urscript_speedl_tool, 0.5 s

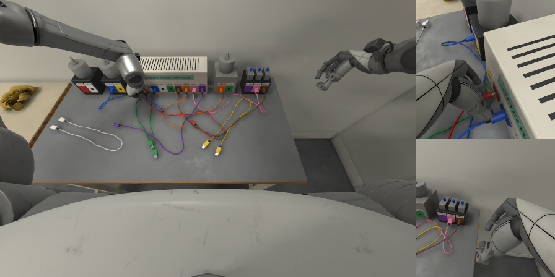R 391 344 411, -33 94 9, 26 0 96, 13, tips 16 30 122, 18 71 123, 7 47 80, -11 44 71. L -323 539 558, 31 86 42, 94 -34 0, 2, tips 18 -38 122, 19 -64 123, 7 -49 67, -11 -47 60. Base. Head 0 62. Camera 1392, 0 88 47, 100 0 0

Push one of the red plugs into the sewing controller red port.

speedl(in_tool([0.000, 0.000, 0.000, 0.00, 0.00, 0.00]), a=5) # right
rq_move(224) # right
set_thumb([0.000, 0.000, 0.000]) # right
set_index([0.000, 0.000, 0.000]) # right
set_middle([0.000, 0.000, 0.000]) # right
set_ring([0.000, 0.000, 0.000]) # right
speedl(in_tool([0.006, 0.000, 0.001, 0.00, 0.00, 0.00]), a=5) # left
rq_move(255) # left
set_thumb([0.002, -0.009, -0.004]) # left
set_index([0.002, 0.007, -0.003]) # left
set_middle([0.000, 0.000, 0.000]) # left
set_ring([0.000, 0.000, 0.000]) # left
set_base([0.000, 0.000, 0.000])
set_head([0.00, 0.00])
